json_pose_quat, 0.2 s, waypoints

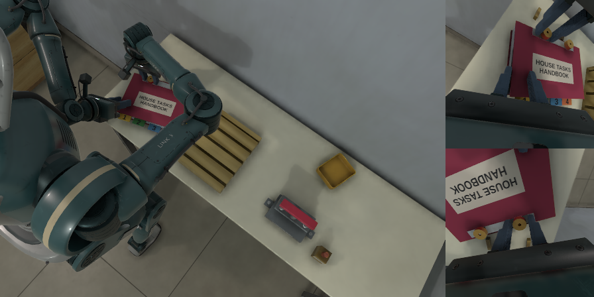R 451 30 856, 1 1 -100, -22 97 1, 31. L 335 52 847, 72 -7 -70, 18 -94 28, 31. Base. Camera 98 -436 1755, 31 14 -94, 57 -82 6
{"right": {"position": [0.451, 0.030, 0.856], "rotation": [0.006, -0.112, 0.994, 0.004], "gripper": 0.031}, "left": {"position": [0.335, 0.052, 0.847], "rotation": [0.095, 0.910, 0.140, 0.379], "gripper": 0.031}, "base": [0.000, 0.000, 0.000]}

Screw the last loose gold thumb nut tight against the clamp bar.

{"right": {"position": [0.452, 0.030, 0.856], "rotation": [0.003, -0.349, 0.937, 0.001]}, "left": {"position": [0.336, 0.053, 0.843], "rotation": [0.091, 0.912, 0.139, 0.375], "gripper": 0.030}}
